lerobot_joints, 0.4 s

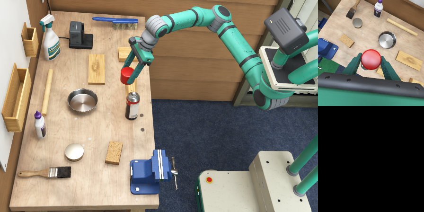R joints 68 101 -74 104 -83 80 18, 673 -141 1174, 38 14 -92, 34 -94 0, 65. Camera 764 946 2319, -15 -62 -77, -99 7 13
{"j1.pos": 68.4, "j2.pos": 100.6, "j3.pos": -74.2, "j4.pos": 103.8, "j5.pos": -82.9, "j6.pos": 79.8, "j7.pos": 18.4, "grip.pos": 51}

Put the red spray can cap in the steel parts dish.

{"j1.pos": 61.7, "j2.pos": 96.4, "j3.pos": -80.4, "j4.pos": 92.7, "j5.pos": -88.2, "j6.pos": 75.8, "j7.pos": 12.4, "grip.pos": 43}
